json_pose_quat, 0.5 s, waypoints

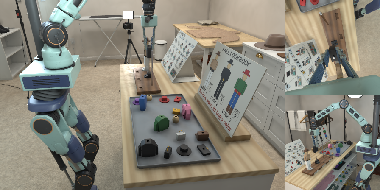R 510 313 242, 1 0 -100, -100 0 -1, 27. Base. Camera 319 -1039 586, 9 89 -45, 99 -11 -2
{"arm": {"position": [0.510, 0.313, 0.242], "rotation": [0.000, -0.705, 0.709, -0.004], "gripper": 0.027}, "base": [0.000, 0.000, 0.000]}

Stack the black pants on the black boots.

{"arm": {"position": [0.509, 0.313, 0.153], "rotation": [0.002, -0.705, 0.709, -0.004], "gripper": 0.018}}
